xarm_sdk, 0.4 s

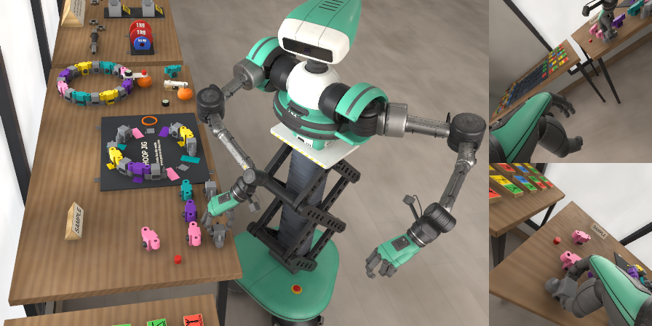R 503 80 50, -1 0 -100, 83 -55 -1, 30, tips 15 24 124, 24 69 126, 7 69 125, -10 40 59, -21 40 53. L 307 538 136, 1 -2 -100, -91 41 -2, 44, tips 16 -17 124, 24 -76 125, 7 -77 125, -10 -40 66, -21 -39 60. Base. Camera 1256 894 1187, -57 -55 -62, -74 67 8
right.set_servo_cartesian([503.2, 79.8, 49.6, -179.6, 0.4, 56.5])
right.set_gripper_position(270)
right.move_thumb(15.1, 23.5, 124.3)
right.move_index(23.9, 68.8, 125.8)
right.move_middle(6.9, 69.1, 124.8)
right.move_ring(-9.5, 40.1, 58.8)
right.move_little(-21.0, 39.7, 53.1)
left.set_servo_cartesian([307.4, 538.1, 136.3, -179.1, -0.6, -114.1])
left.set_gripper_position(391)
left.move_thumb(15.6, -17.0, 124.2)
left.move_index(24.2, -75.7, 125.3)
left.move_middle(6.7, -76.5, 125.4)
left.move_ring(-10.0, -40.2, 65.8)
left.move_little(-21.1, -39.1, 60.0)
base.move(0.0, 0.0, 0.0)

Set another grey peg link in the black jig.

right.set_servo_cartesian([495.1, 44.9, 112.8, -179.7, 0.3, 61.6])
right.set_gripper_position(139)
right.move_thumb(17.4, 46.3, 117.6)
right.move_index(22.1, 55.5, 122.5)
right.move_middle(6.3, 57.7, 121.0)
right.move_ring(-10.0, 41.5, 56.6)
right.move_little(-21.0, 40.8, 51.3)
left.set_servo_cartesian([307.3, 537.9, 136.5, -179.1, -0.6, -114.1])
left.set_gripper_position(387)
left.move_thumb(16.1, -16.5, 124.2)
left.move_index(24.7, -75.5, 125.3)
left.move_ring(-10.1, -40.2, 65.4)
left.move_little(-20.8, -39.0, 60.0)
